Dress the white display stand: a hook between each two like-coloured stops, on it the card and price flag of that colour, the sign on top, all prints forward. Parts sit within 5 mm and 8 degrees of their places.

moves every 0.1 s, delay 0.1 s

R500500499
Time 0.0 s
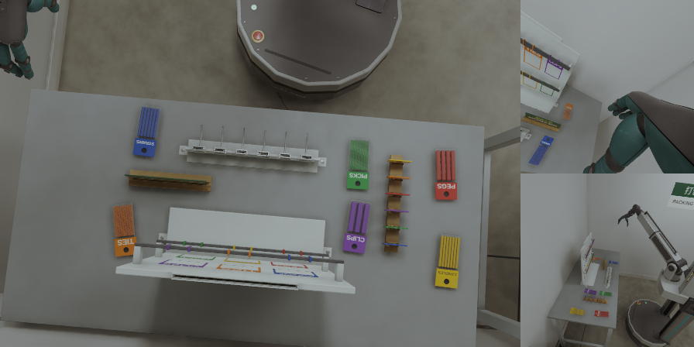C584 R414693324499600499465499406093t515490622i521603619m504605623r487605619l472601598e439655364

Rm500499500
Ri498500500m500485501r500493502l500498501
Ri496500500m500461494r500464501l501481507
Ri495500500m501443477r501442485l504457503
Rm502450466r503440464l509440482
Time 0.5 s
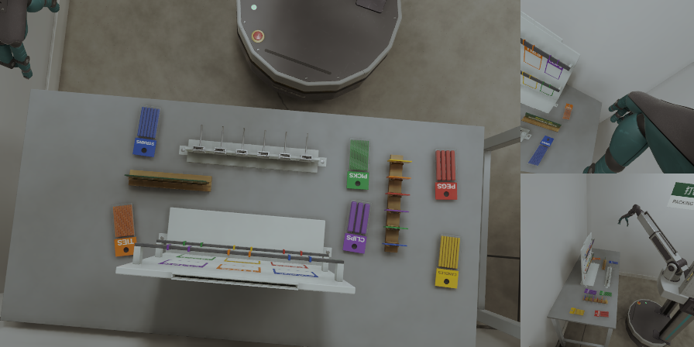C584 R414693324499600499465499406079t515490622i517603619m504565617r487569620l473580605e439655364

Rm502472471r504463462l509453467
Rr503485473
Rm501497494r501497492l502495488
Rm500499498r500499497l502499498
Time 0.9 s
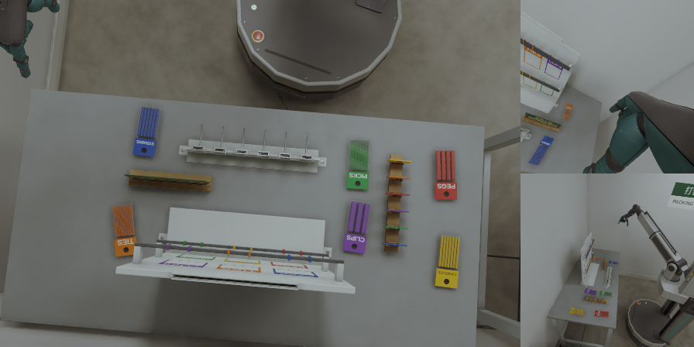C584 R414693324499600499465499406065t515490622i516603619m506537588r491532582l481533574e439655364

Rr500499498l501499498 B505501500
B517505500
Rr500500498l501500497 B531509501
B539511501
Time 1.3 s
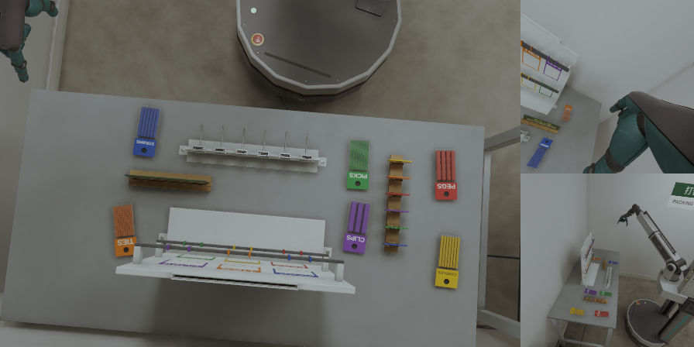C584 R413692317499600499465499406065t515490622i516603619m506536587r491531580l481532572e438655356

Rr500500499l501500499 B538511500
Rr500500498 B528508500
hold
Rr500500499
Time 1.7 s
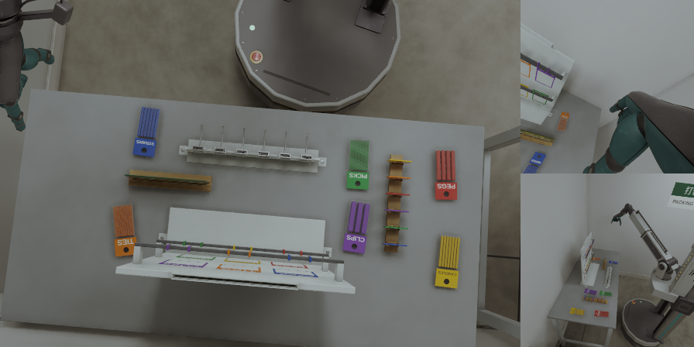C584 R413693302499600500465500406065t515490622i516603619m506536587r491531579l482532571e437655344

hold
hold
hold
hold
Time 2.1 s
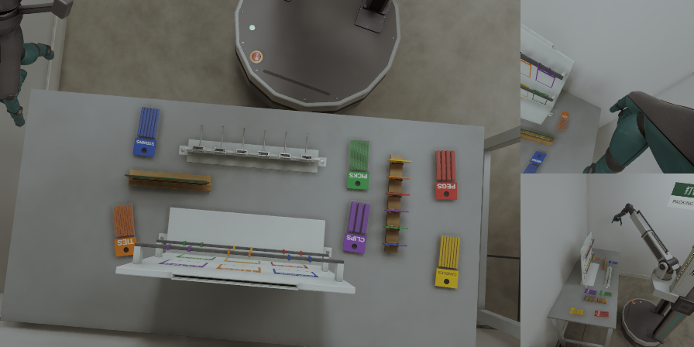C584 R413693304499600499465499406065t515490622i516603619m506536587r491531579l482532571e437655344

hold
hold
R501505499500498500500t500504500i500497501
R502511498501495501500t500507500i499494502
R504521497501491502500t500510500i499491502
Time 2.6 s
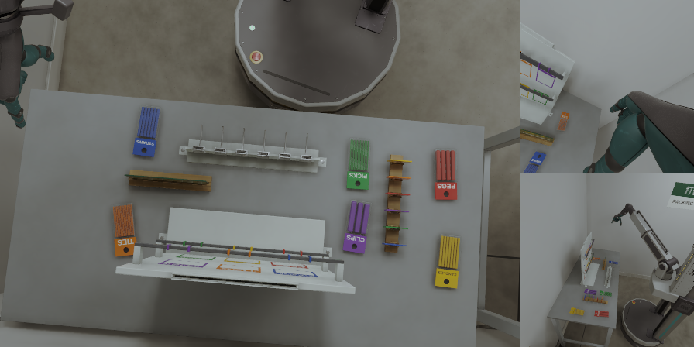C584 R413694304499600499467499406062t515492622i516602619m506536587r491531579l482532571e437657344

R507529496501487504500t500510500i499490502
R510534496500485505500t500511500i500491502
R513537496498484505500t500511500
R516538497497483506500t500510500i500494501
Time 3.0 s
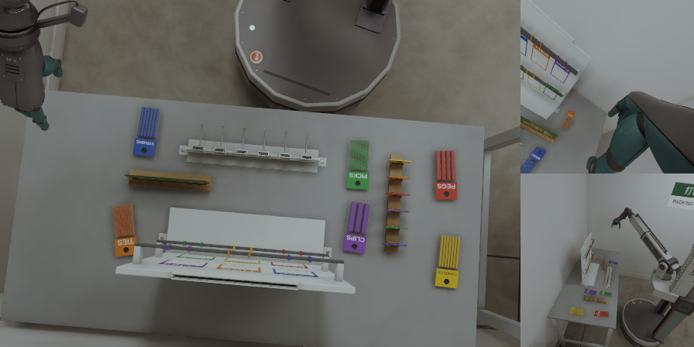C584 R416707303493600499487498401043t515505622i515590622m506536587r491531579l482532571e439670344

R517537498496484506500t500507500i500493501
R518536499496484506500t500506500i500491501
R517535499496483506500t500504500
R517535499496483506500t500504500i500497500
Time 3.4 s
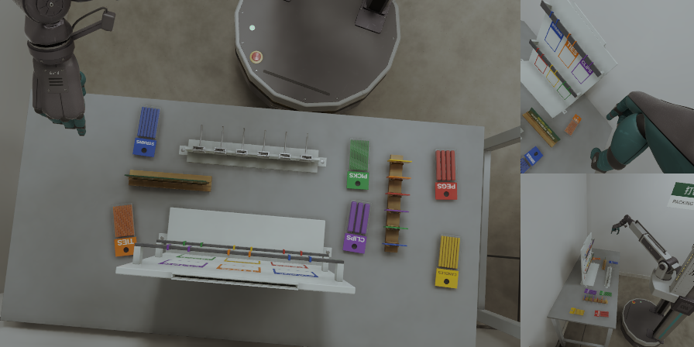C584 R424724302484598491512493401029t515515622i515581623m506536587r491531579l482532571e444686347

R517535499495484505500t500504500
R517535500495484505500t500499500
R517535500496484505500t500500499
R518534499496483505500t500501500
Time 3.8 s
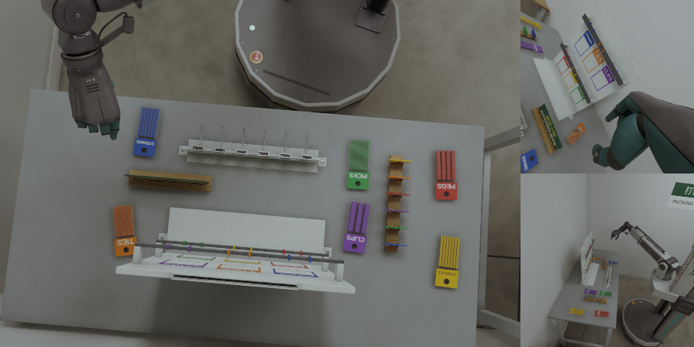C584 R431739302479596479537488408026t515517622i515580623m506536587r491531579l482532571e448701350

R518534499495483506500t500501500i500501500r500500499
R517534500495484506500t501511498i501491500m500499497r500499497l501500498
R517534500496484505500t500501500i500502500m500500499r500500499l501500500
R517534500496483505500i500502499l500500501
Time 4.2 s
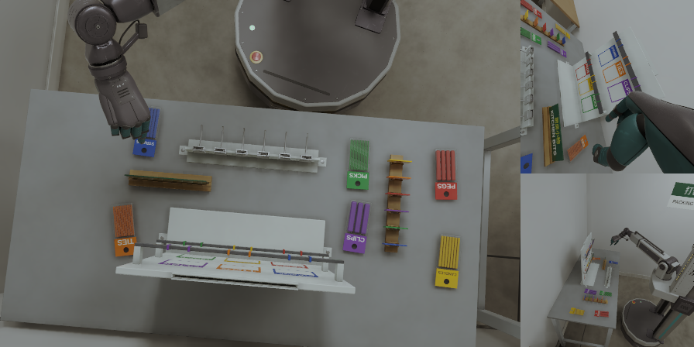C584 R439754301477592467560487421018t516523621i516576623m506536586r491531577l482532569e451715351

R517534500495483505500i499502500m500500501
R517534500495483505500m500500501
R516534500496484505500t500501500i500498500
R516535500496484505500t501514497i501486499m500499498r500499497l501500498
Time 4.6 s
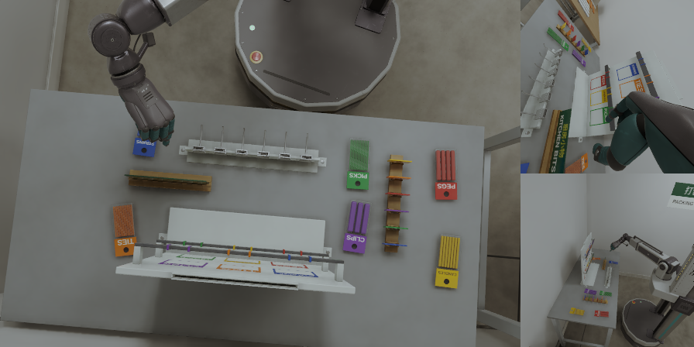C584 R447769301479587455579488440022t515520622i515578623m506536586r491531578l482532570e453729352

R517535501495483506500t500499500i500505500m500500501r499500500l501500500
R516535501495483506500t500496501i500505500m500500501r500500501
R516535500495484505500i499504500r500500501
R516536499496484505500t501507499i501487499m500500499r500500499
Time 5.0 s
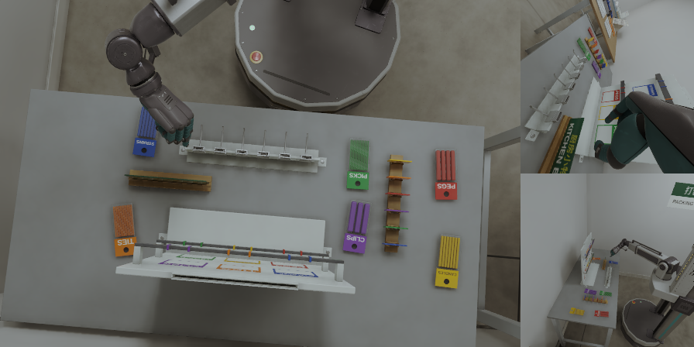C584 R454785301484581444593492463021t515521622i515578623m506536587r491531578l482532570e455743351

R515536499496484505500t501521494i502475496m500498496r500499496l501500497
R513537500496485505500t500499500i499500500m500501500r500500499l500501501
R512536500497487504500t499490502i499511501m500501501
R508527500498492503500
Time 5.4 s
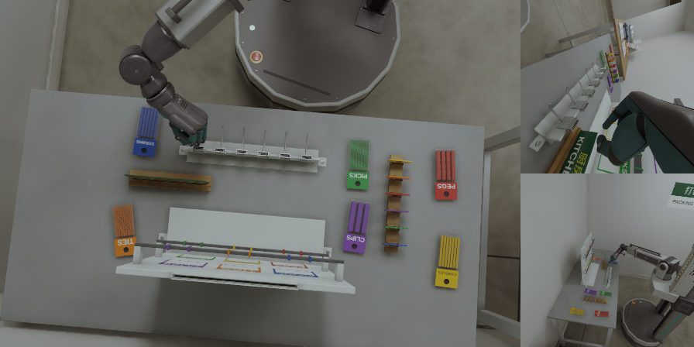C584 R461801300492576436599498486007t516529620i515566622m506536586r491531577l482532569e456757348

R503517500
R500508500500499500500t500498500
R500503499
hold
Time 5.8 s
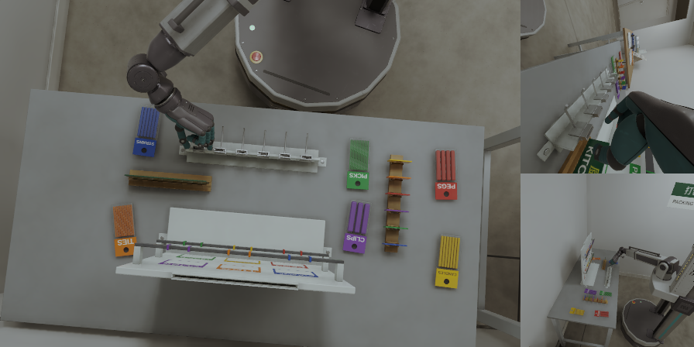C584 R462808300494575434600500491021t515520622i515575623m506536586r491531578l482532570e456761348

hold
hold
hold
R499500499
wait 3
R499505500
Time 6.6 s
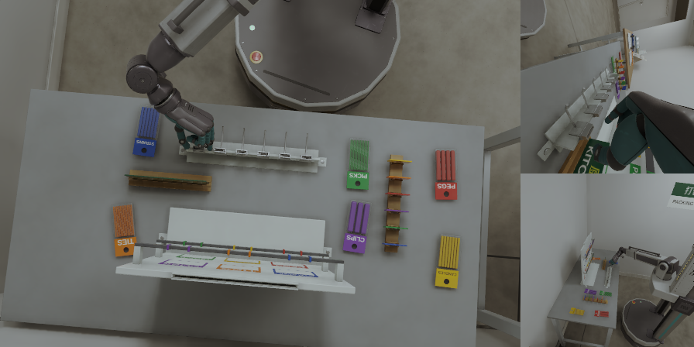C584 R462808300494575434600500491021t515520622i515575623m506536586r491531578l482532570e456761347

R498510500501500501500
R497513500
R498514500t500503500i500495500
R499512500t500506500i500492500
